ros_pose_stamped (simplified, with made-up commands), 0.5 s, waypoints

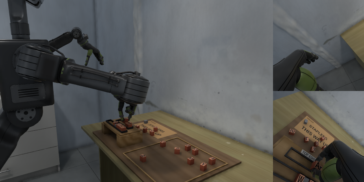R 442 -51 111, -12 0 -99, 99 0 -12, 9, tips 15 30 124, 16 61 125, 6 45 62, -10 43 56, -22 42 51. L 462 420 354, -1 0 -100, -100 -9 1, 96, tips 15 12 123, 21 -106 124, 4 -106 125, -13 -107 122, -28 -104 102. Base. Camera -33 -952 462, 50 84 -20, 86 -52 -1
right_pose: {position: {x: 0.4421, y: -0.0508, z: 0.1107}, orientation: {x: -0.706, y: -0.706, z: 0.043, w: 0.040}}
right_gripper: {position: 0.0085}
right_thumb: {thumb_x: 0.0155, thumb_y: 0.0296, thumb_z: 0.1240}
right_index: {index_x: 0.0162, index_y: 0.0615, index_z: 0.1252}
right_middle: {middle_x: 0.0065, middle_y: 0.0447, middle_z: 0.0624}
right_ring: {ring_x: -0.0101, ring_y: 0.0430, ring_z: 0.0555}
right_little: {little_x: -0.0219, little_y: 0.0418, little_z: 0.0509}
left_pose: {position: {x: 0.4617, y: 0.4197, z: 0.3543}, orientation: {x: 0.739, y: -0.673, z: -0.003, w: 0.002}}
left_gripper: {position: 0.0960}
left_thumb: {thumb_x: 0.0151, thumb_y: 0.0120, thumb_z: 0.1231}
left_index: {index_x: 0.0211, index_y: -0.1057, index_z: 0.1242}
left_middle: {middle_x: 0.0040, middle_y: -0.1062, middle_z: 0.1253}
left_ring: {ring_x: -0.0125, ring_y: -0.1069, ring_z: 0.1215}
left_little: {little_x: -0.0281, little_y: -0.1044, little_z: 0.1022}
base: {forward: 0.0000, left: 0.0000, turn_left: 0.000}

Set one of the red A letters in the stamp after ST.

right_pose: {position: {x: 0.4449, y: -0.0516, z: 0.1004}, orientation: {x: -0.706, y: -0.706, z: 0.036, w: 0.037}}
right_gripper: {position: 0.0000}
right_thumb: {thumb_x: 0.0167, thumb_y: 0.0393, thumb_z: 0.1217}
right_index: {index_x: 0.0167, index_y: 0.0518, index_z: 0.1224}
right_middle: {middle_x: 0.0065, middle_y: 0.0447, middle_z: 0.0623}
right_ring: {ring_x: -0.0104, ring_y: 0.0425, ring_z: 0.0556}
right_little: {little_x: -0.0215, little_y: 0.0417, little_z: 0.0512}
left_pose: {position: {x: 0.4616, y: 0.4196, z: 0.3542}, orientation: {x: 0.739, y: -0.673, z: -0.003, w: 0.002}}
